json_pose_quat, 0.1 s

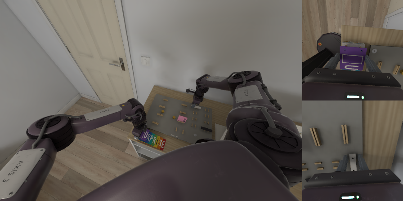R 430 -594 32, -1 0 -100, 70 -72 0, 32. L 387 -85 73, 1 1 -100, 68 -73 0, 78. Base. Head -26 52. Camera 125 -37 753, 56 -27 -79, -44 -90 0
{"right": {"position": [0.430, -0.594, 0.032], "rotation": [0.001, -0.926, -0.377, 0.003], "gripper": 0.032}, "left": {"position": [0.387, -0.085, 0.073], "rotation": [0.003, -0.931, -0.366, -0.005], "gripper": 0.078}, "base": [0.000, 0.000, 0.000], "head": [-0.450, 0.899]}

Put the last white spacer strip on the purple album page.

{"right": {"position": [0.430, -0.594, 0.028], "rotation": [0.000, -0.926, -0.377, 0.002]}, "left": {"position": [0.390, -0.082, 0.070], "rotation": [0.003, -0.931, -0.366, -0.006], "gripper": 0.068}}
